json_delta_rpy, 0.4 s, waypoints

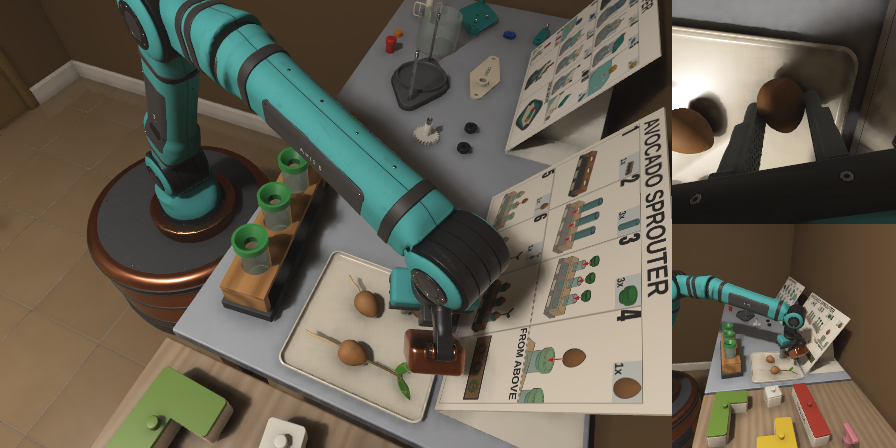R 790 -309 883, -6 20 -98, 96 29 0, 34. Camera 762 -615 1474, -20 56 -80, 94 35 1

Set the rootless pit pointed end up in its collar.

{"arm": {"position": {"x": -0.2, "y": -0.3, "z": 37.8}, "rotation": {"roll": -0.3, "pitch": 0.2, "yaw": 0.4}, "grip": 0.00}}
